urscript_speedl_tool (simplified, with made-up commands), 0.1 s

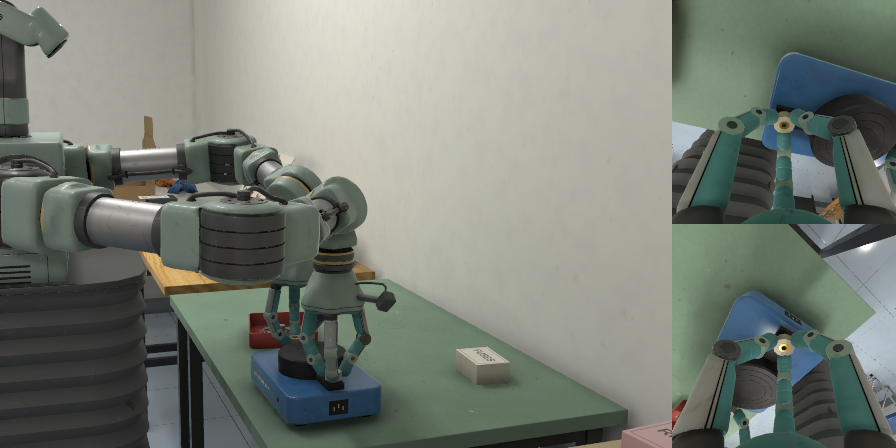R -2 409 1213, 0 100 0, -91 0 -42, 19, tips 0 -17 146, 16 8 146, -15 9 146. L -66 410 1386, -1 100 0, 91 1 -41, 18, tips 0 17 146, 14 -8 146, -16 -9 146. Base. Camera 489, 0 16 99, 100 0 0

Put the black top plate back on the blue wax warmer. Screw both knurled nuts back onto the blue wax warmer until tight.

right: speedl(in_tool([-0.007, 0.002, 0.001, 0.03, 0.03, 2.26]), a=5)
right: rq_move(248)
right: set_thumb([0.000, 0.000, 0.000])
right: set_index([-0.010, -0.007, -0.007])
right: set_middle([-0.011, -0.006, 0.008])
left: speedl(in_tool([0.002, 0.005, 0.000, -0.04, 0.02, 2.28]), a=5)
left: rq_move(248)
left: set_thumb([0.000, 0.000, 0.000])
left: set_index([0.000, 0.000, 0.000])
left: set_middle([0.000, 0.000, 0.000])
set_base([0.000, 0.000, 0.00])
